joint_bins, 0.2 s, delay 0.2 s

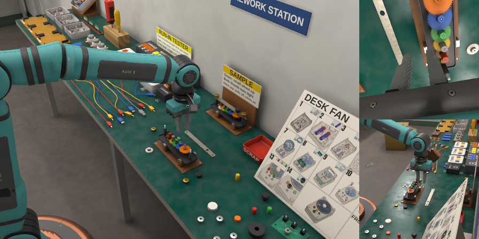R joints 25 3 104 0 73 -99, 620 -256 886, 0 0 -100, -96 26 0, 24. Camera -124 -869 1639, 61 52 -60, 64 -76 0

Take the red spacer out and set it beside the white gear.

127 126 130 128 128 129 55
